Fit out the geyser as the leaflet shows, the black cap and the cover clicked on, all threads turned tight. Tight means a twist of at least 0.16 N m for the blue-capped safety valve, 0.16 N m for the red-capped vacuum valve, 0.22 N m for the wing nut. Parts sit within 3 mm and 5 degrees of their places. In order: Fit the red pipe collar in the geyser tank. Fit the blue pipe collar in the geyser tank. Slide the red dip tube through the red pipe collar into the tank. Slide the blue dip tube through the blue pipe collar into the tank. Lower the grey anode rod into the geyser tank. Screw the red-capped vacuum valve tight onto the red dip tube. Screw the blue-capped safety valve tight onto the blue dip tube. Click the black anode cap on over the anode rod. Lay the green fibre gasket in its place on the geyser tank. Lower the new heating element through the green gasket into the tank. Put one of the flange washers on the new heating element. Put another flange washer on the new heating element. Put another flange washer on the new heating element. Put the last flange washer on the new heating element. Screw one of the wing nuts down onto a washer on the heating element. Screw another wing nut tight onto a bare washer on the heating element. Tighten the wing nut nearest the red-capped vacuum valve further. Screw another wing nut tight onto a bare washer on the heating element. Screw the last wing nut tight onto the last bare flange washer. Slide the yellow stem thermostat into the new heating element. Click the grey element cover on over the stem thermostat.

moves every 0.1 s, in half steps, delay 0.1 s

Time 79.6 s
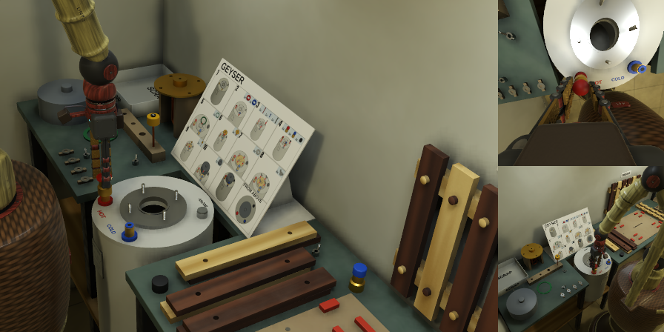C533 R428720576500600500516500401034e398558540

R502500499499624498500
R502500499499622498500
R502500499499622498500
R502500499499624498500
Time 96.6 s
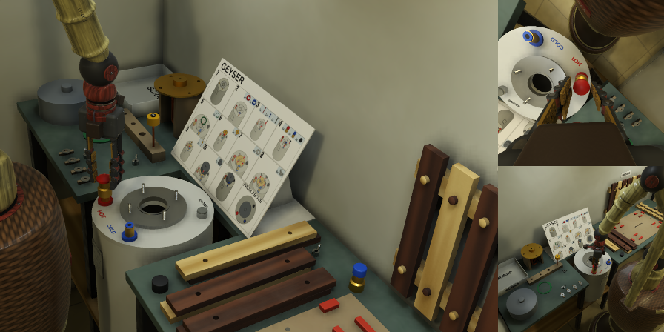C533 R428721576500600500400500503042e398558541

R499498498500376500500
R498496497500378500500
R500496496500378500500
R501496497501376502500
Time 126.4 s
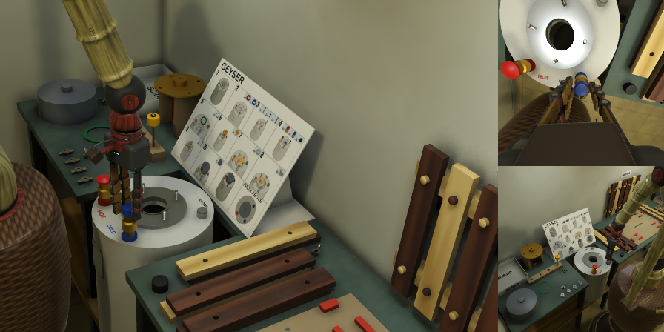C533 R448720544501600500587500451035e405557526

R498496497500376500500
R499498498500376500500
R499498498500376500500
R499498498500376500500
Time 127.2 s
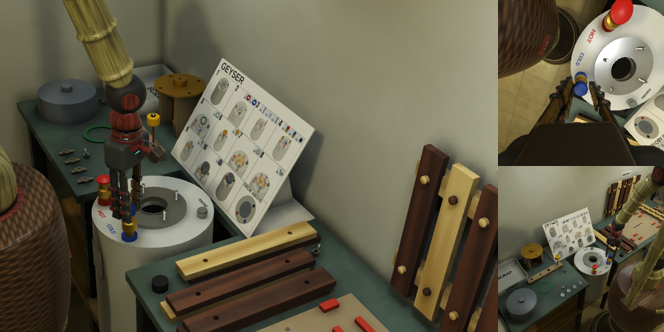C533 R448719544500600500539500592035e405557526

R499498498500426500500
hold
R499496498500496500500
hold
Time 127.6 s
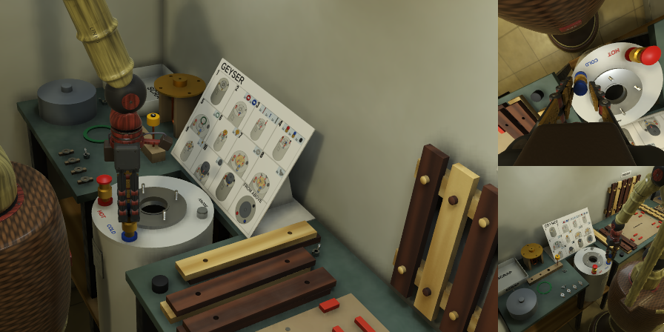C533 R448719544500600500485501599034e405557526

hold
hold
hold
R499496498502508499493
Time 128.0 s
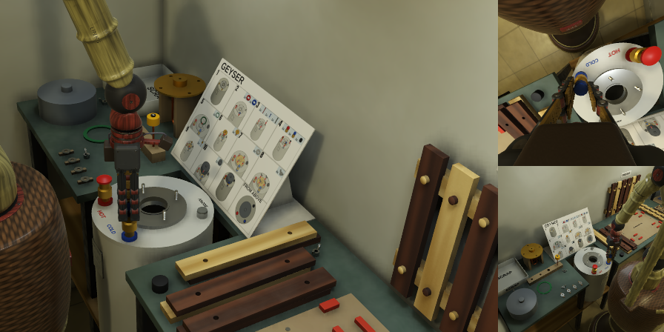C533 R448719544500600499485501599028e405557527

R499496498502550499504
R499496498500596500500
R499496498500618500500
R499496498502622499500
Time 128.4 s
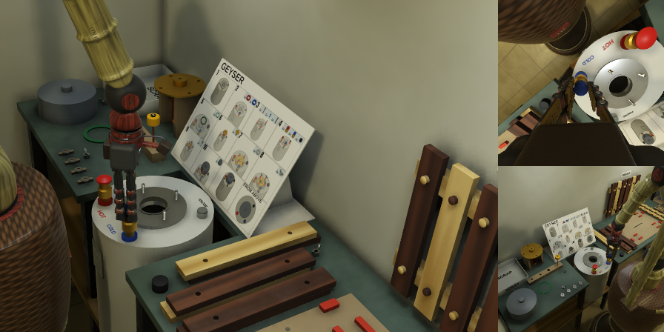C533 R448719544500600500530500595028e405557526

R499496498500624500500
R499496498500624500500
R499496498502624499500
R499496498499624498500
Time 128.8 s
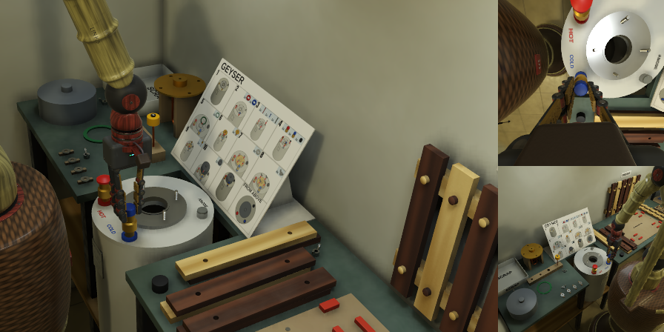C533 R448719544500600500589500546028e405557526

R499496498499624498500
R499496498501624497500
R499496498501624497500
R497496499501622497500
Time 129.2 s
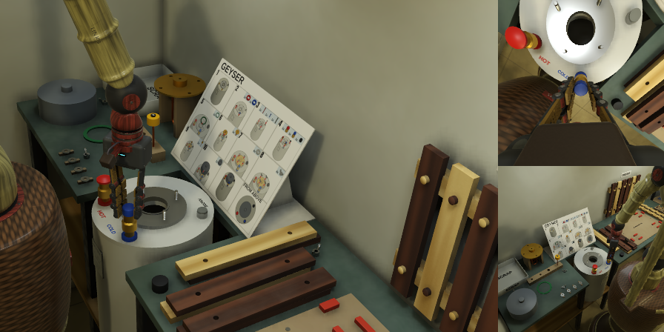C533 R448720544500600500591500459028e405557526

R497496499499622498500
R497496499499624498500
R497496499500624500500
R497496499500622500500
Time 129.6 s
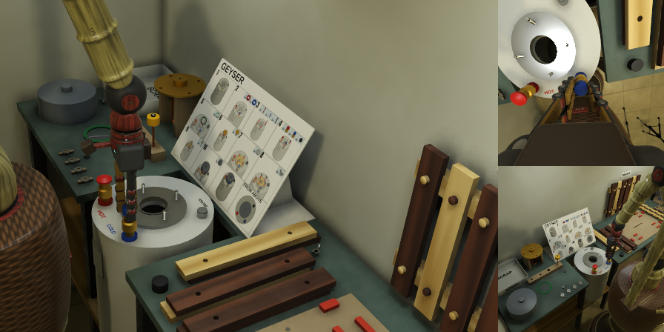C533 R448720544500600500525500403028e405557526

R497496499500622500500
R497496499499624498500
R498496501499624498500
R500496500500624500500
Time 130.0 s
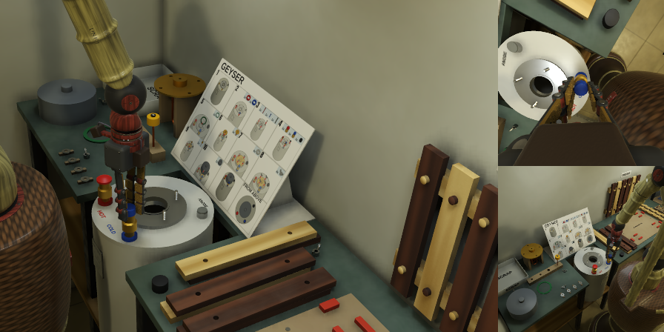C533 R448720544501600500440500420028e405557526

R500496500500624500500
R500496500500624500500
R500496500502622499500
R499496498502624499500
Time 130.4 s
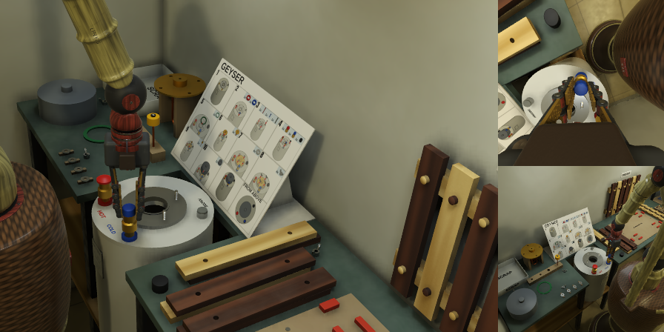C533 R448720544500600499400500508028e405557526

R500496500499624498500
R500496500499616498500
R499496498500574500500
hold
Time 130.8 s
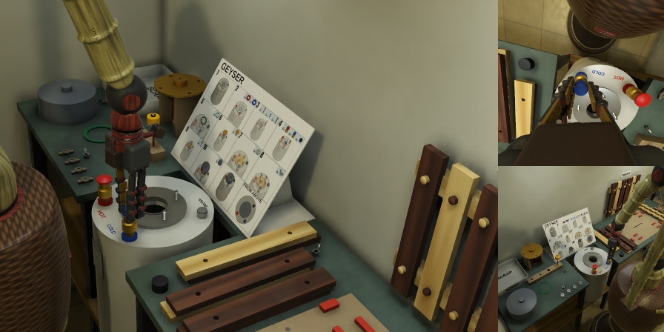C533 R448720544500600500439500579028e405557526

hold
hold
R499496498501500497510
R499496498501500497507
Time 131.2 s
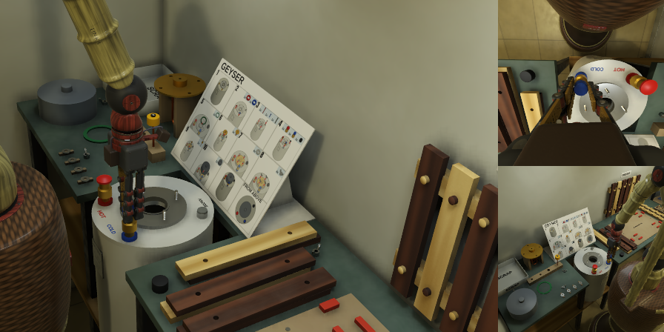C533 R448720544500600500443500582028e405557526

R499496498500500500500
hold
hold
R499498498
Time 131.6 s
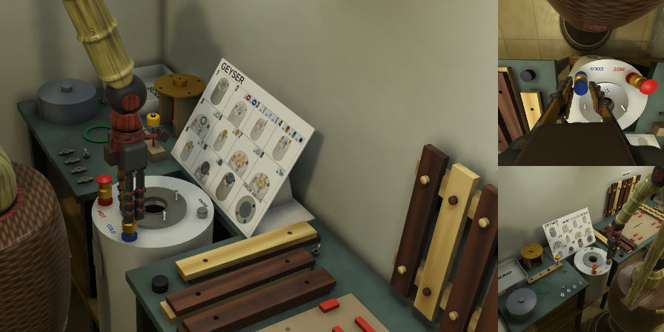C533 R448720544500600500443500582035e405557526

R499498498500472500500
R499498498500426500500
R499498498500390500500
R498496497500378500500
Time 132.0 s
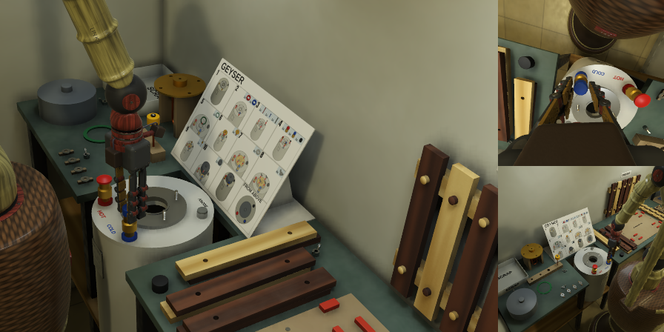C533 R448720544500600499413501549035e405557526

R498496497501378502500
R499498498501378502500
R499498498501376502500
R499498498500376500500
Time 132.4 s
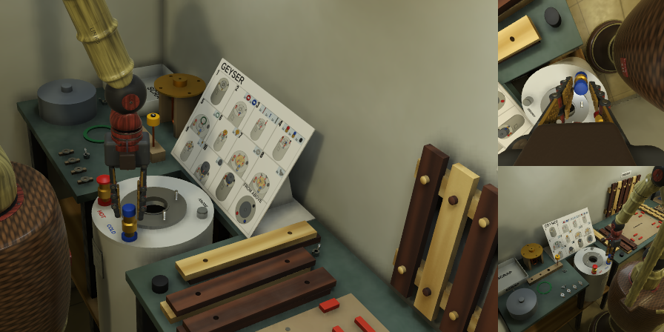C533 R448720544500600500404500473035e405557526

R498496497500376500500
R498498497500376500500
R499498498501378502500
R499498498501378502500
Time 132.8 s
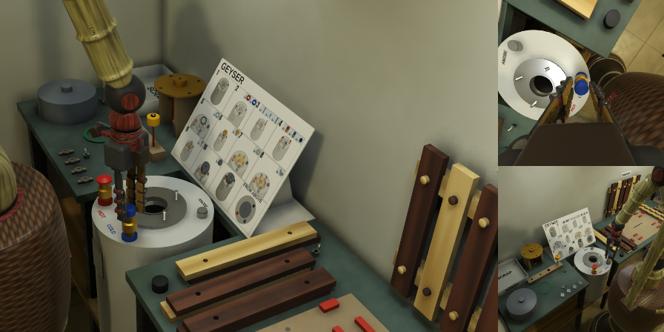C533 R448720544501600499461500408035e405557526

R501496497500376500500
R498496497500376500500
R499496498500376500500
R499498498500378500500
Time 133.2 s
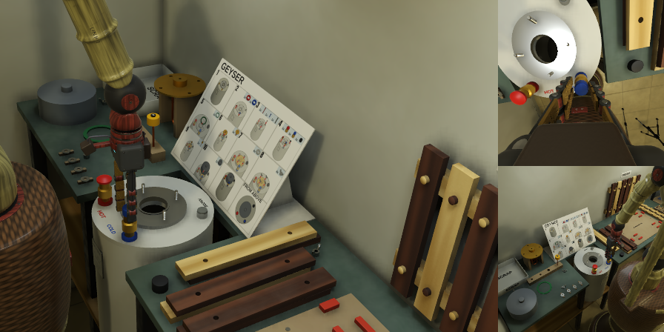C533 R448720544501600500548500412035e405557526

R499498498500378500500
R499498498501376502500
R499498498501376502500
R498498497500376500500
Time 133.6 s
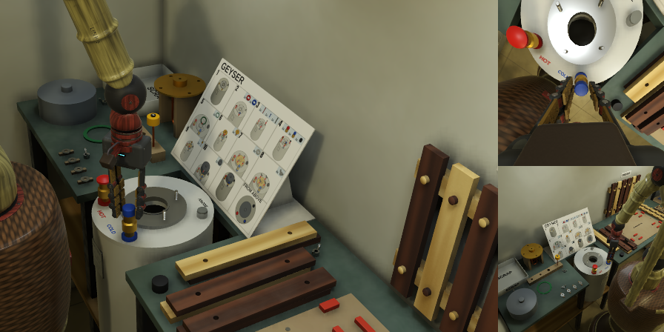C533 R448720544500600500598500482035e405556527

R498498497500376500500
R499496498500378500500
R499496498500378500500
R499498498500376500500
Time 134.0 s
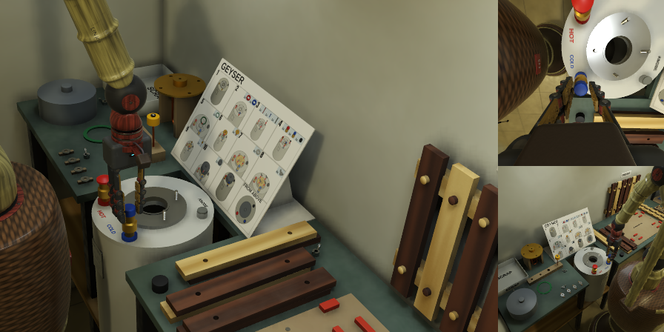C533 R448720544500600500575500566035e406556527

R499498498500376500500
R499498498500376500500
R498498497501404502489
R498498497501452502500
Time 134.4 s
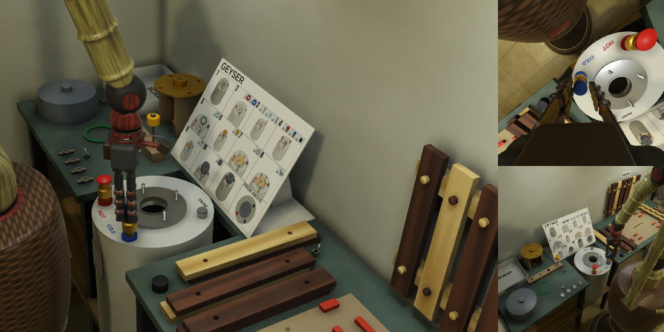C533 R448720544500600500491501600035e406556527

hold
hold
hold
hold
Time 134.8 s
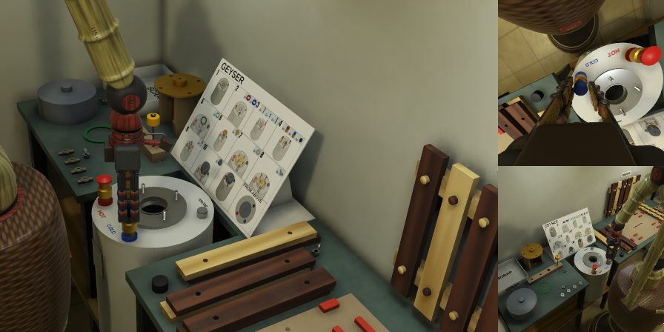C533 R448720544500600500485500599029e406556527

hold
hold
R499496498500500500493
R499496498500500500504
